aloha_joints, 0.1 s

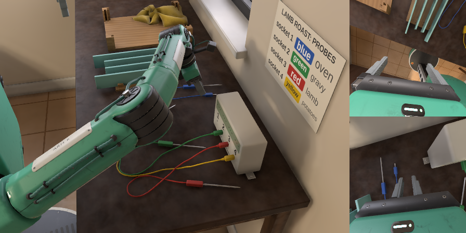R joints 115 1 -111 68 97 -77 79, 722 52 74, 40 -11 -91, -25 -97 0, 23. L joints 168 63 -125 108 132 -115 44, 372 383 287, 0 0 -100, 0 -100 0, 110. Torso joints 418. Camera 311 -709 748, 28 68 -68, 92 -39 0
[2.933, 1.100, -2.183, 1.885, 2.304, -2.013, 0.769, 1.00, 2.014, 0.015, -1.936, 1.178, 1.691, -1.341, 1.374, 0.21, 0.418]

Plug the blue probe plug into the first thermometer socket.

[2.933, 1.099, -2.183, 1.885, 2.305, -2.012, 0.770, 1.00, 1.965, -0.083, -1.931, 1.021, 1.679, -1.351, 1.354, 0.21, 0.418]
